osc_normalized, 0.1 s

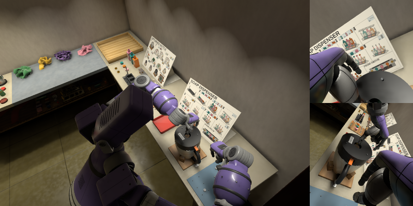R 482 -231 261, 0 0 -100, 17 98 0, 8, tips 15 31 124, 15 63 125, 7 43 74, -10 40 66. L 511 -12 223, 0 -1 -100, -97 -26 1, 45, tips 15 -5 125, 15 -88 125, 7 -43 74, -10 -40 65. Base. Camera 105 -502 1151, 26 63 -74, 87 -48 -11

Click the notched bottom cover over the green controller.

[0.000, 0.000, 0.000, 0.000, 0.000, 0.000, 0.85, 0.000, 0.000, 0.000, 0.000, 0.000, 0.000, 0.000, 0.000, 0.000, 0.000, 0.000, 0.000, -0.064, -0.017, 0.006, 0.000, 0.000, 0.000, 0.06, 0.000, 0.000, 0.000, 0.000, 0.000, 0.000, 0.000, 0.000, 0.000, 0.000, 0.000, 0.000, 0.000, 0.000, 0.000]
